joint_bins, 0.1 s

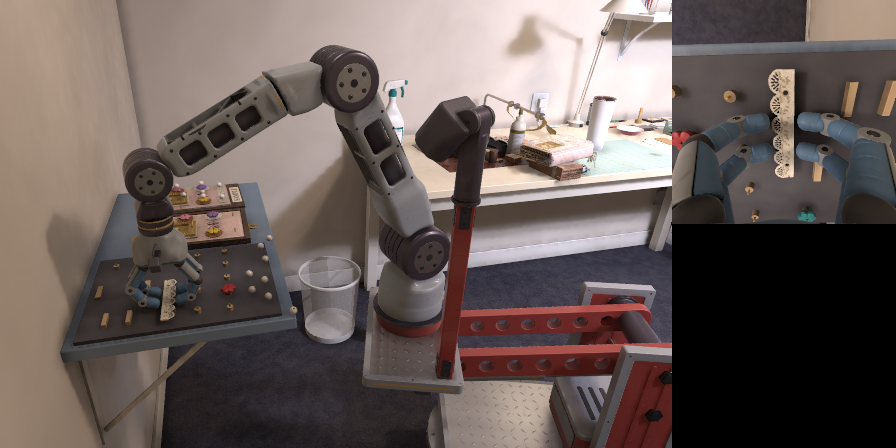R joints -30 20 96 0 63 10, 782 272 835, 0 0 -100, 94 34 0, 27, tips 18 -21 130, 18 21 131, -18 21 131, -18 -21 130. Torso joints 153. Base. Camera 387 1019 1382, 9 -89 -44, -99 -11 0

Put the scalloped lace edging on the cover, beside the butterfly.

128 128 128 128 128 128 36 128 129 128 128 126 128 128 127 128 128 130 128 128 128 128 128
